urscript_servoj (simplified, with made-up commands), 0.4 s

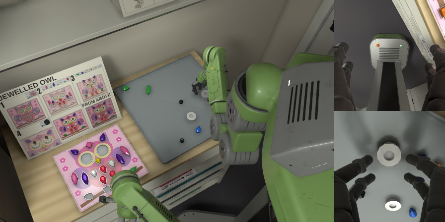R joints 81 -11 51 63 134 129 -101, 149 -602 38, 1 0 -100, -90 44 -1, 52, tips 18 -34 147, 18 34 146, -18 34 147, -18 -34 147. L joints -32 -34 87 56 125 142 -114, 388 6 135, 0 0 -100, 0 -100 0, 126, tips 18 74 147, 18 -74 147, -18 -74 147, -18 74 147. Torso joints 741. Base. Camera 291 284 1224, 2 -54 -84, -99 -11 5
right: servoj([1.4074, -0.1875, 0.8823, 1.1049, 2.3354, 2.2585, -1.7586])
right: rq_move(149)
right: set_thumb([0.018, -0.034, 0.147])
right: set_index([0.018, 0.034, 0.146])
right: set_middle([-0.018, 0.034, 0.147])
right: set_ring([-0.018, -0.034, 0.147])
left: servoj([-0.5540, -0.5914, 1.5265, 0.9830, 2.1731, 2.4800, -1.9852])
left: rq_move(0)
left: set_thumb([0.018, 0.074, 0.147])
left: set_index([0.018, -0.074, 0.147])
left: set_middle([-0.018, -0.074, 0.147])
left: set_ring([-0.018, 0.074, 0.147])
set_torso([0.741])
set_base([0.000, 0.000, 0.0000])

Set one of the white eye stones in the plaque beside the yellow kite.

right: servoj([1.4057, -0.1867, 0.8608, 1.1130, 2.3523, 2.2247, -1.7448])
right: rq_move(150)
right: set_index([0.018, 0.034, 0.147])
left: servoj([-0.5545, -0.5906, 1.5264, 0.9821, 2.1727, 2.4803, -1.9851])
set_base([0.000, 0.000, 0.0002])
